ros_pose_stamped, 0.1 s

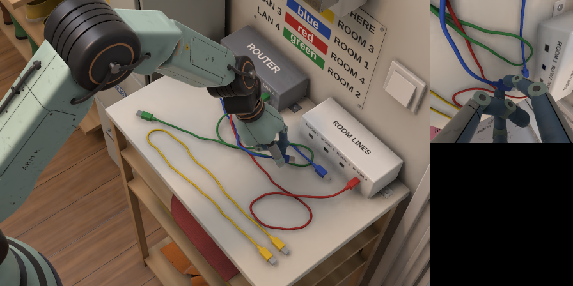R 582 56 64, 35 -24 -91, 76 -50 42, 21, tips 0 28 102, 13 4 148, -13 4 147. Base. Camera 156 -559 1149, 24 53 -82, 91 -42 0
pose: {position: {x: 0.5815, y: 0.0555, z: 0.0641}, orientation: {x: 0.860, y: 0.463, z: 0.098, w: 0.190}}
gripper: {position: 0.0211}
thumb: {thumb_x: 0.0000, thumb_y: 0.0283, thumb_z: 0.1024}
index: {index_x: 0.0132, index_y: 0.0041, index_z: 0.1479}
middle: {middle_x: -0.0129, middle_y: 0.0039, middle_z: 0.1475}
base: {forward: 0.0000, left: 0.0000, turn_left: 0.000}

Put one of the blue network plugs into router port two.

pose: {position: {x: 0.5735, y: 0.0696, z: 0.0651}, orientation: {x: 0.810, y: 0.546, z: 0.115, w: 0.179}}
gripper: {position: 0.0062}
thumb: {thumb_x: 0.0000, thumb_y: 0.0281, thumb_z: 0.1023}
index: {index_x: 0.0016, index_y: 0.0017, index_z: 0.1431}
middle: {middle_x: -0.0015, middle_y: 0.0024, middle_z: 0.1429}
